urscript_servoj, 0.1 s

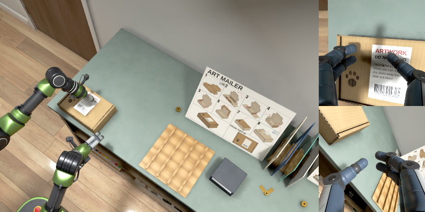R joints -8 1 122 14 -97 26, 596 -129 941, 88 6 -47, 45 -40 80, 13, tips 0 -16 145, 12 14 147, -12 14 146. L joints -10 38 68 27 -84 91, 750 90 890, 36 17 -92, -2 -98 -19, 55, tips 0 36 146, 12 -35 147, -12 -36 147. Torso joints 583. Base. Camera 367 -622 2207, 36 26 -90, 57 -82 0
servoj([-0.1477, 0.0194, 2.1218, 0.2422, -1.6864, 0.4500]) # right
rq_move(228) # right
set_thumb([0.000, -0.016, 0.145]) # right
set_index([0.012, 0.014, 0.147]) # right
set_middle([-0.012, 0.014, 0.146]) # right
servoj([-0.1662, 0.6566, 1.1952, 0.4680, -1.4733, 1.5959]) # left
rq_move(144) # left
set_thumb([0.000, 0.036, 0.146]) # left
set_index([0.012, -0.035, 0.147]) # left
set_middle([-0.012, -0.036, 0.147]) # left
set_torso([0.583])
set_base([0.000, 0.000, 0.0000])

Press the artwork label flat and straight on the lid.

servoj([-0.1480, 0.0164, 2.1270, 0.2392, -1.6855, 0.4533]) # right
rq_move(227) # right
set_thumb([0.000, -0.017, 0.145]) # right
servoj([-0.1796, 0.5601, 1.3367, 0.4428, -1.5222, 1.6327]) # left
rq_move(135) # left
set_thumb([0.000, 0.041, 0.146]) # left
